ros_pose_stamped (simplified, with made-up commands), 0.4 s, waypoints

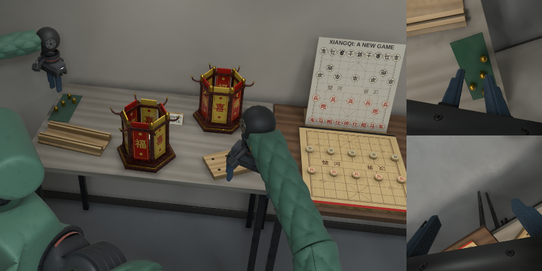R 498 -433 300, 0 -1 -100, 0 100 -1, 110. L 730 514 134, 0 0 -100, 12 99 -1, 30. Base. Camera -432 -790 1256, 68 37 -63, 51 -86 4
right_pose: {position: {x: 0.4984, y: -0.4327, z: 0.3000}, orientation: {x: 0.000, y: -1.000, z: 0.003, w: 0.001}}
right_gripper: {position: 0.1100}
left_pose: {position: {x: 0.7297, y: 0.5136, z: 0.1337}, orientation: {x: -0.062, y: -0.998, z: 0.002, w: 0.001}}
left_gripper: {position: 0.0300}
base: {forward: 0.0000, left: 0.0000, turn_left: 0.000}

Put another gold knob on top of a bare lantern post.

right_pose: {position: {x: 0.4986, y: -0.4324, z: 0.2998}, orientation: {x: 0.000, y: -1.000, z: 0.003, w: 0.002}}
left_pose: {position: {x: 0.7324, y: 0.5379, z: 0.0618}, orientation: {x: -0.062, y: -0.998, z: 0.000, w: 0.000}}
base: {forward: 0.0000, left: -0.0001, turn_left: 0.000}
